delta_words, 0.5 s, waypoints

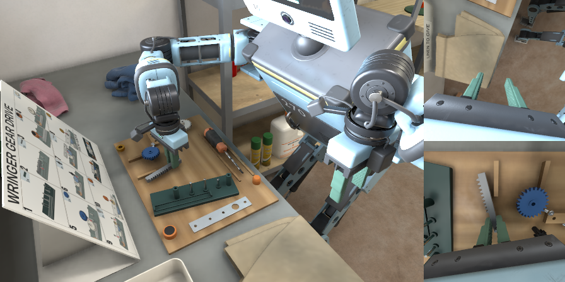R -139 637 687, -1 100 1, -67 -1 75, 11. L 220 439 394, 0 100 0, 83 0 56, 48. Base. Camera 1466, -3 64 77, 100 4 0

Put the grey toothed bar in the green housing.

R right 1 up 27 near 29 cw 40 close 3 L right 0 B500500500
